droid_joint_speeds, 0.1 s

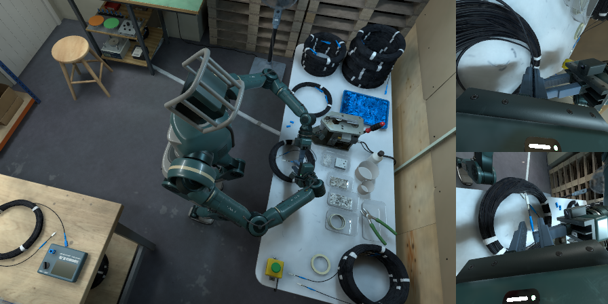R joints 64 16 -68 68 -67 79 -152, 459 55 837, -41 69 -60, -5 63 77, 22. L joints 53 47 -65 95 104 -54 36, 487 92 815, 9 -77 -64, 7 -63 77, 2. Torso joints 310. Base. Camera 276 -542 2053, -11 43 -90, 97 24 0

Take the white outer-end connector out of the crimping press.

[-0.07, -0.14, -0.07, -0.10, -0.09, -0.14, 0.02, 0.80, 0.00, 0.00, 0.00, 0.00, 0.00, 0.00, 0.00, 1.00, 0.000, 0.000, 0.000, 0.00]
